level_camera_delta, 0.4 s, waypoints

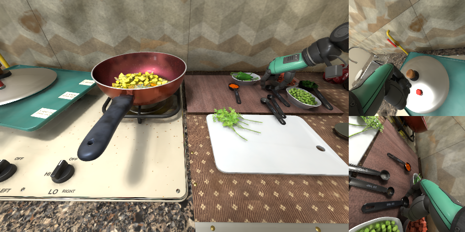R 367 277 496, 15 94 30, -90 1 44, 16, tips 15 26 124, 15 69 126, 7 45 65, -10 42 58, -22 41 53. L -517 108 399, 0 100 -2, 70 -2 -71, 0, tips 21 -44 81, 18 -48 124, 6 -44 74, -10 -40 66, -22 -38 60. Base. Head 0 24. Camera 304, 0 65 76, 100 0 0

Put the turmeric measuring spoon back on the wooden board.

R500501499500500500505t500496500i500504500m500500500r500500500l501500500 L500500500t500499500i499500499m500500500r500500500l500500500 B500500500
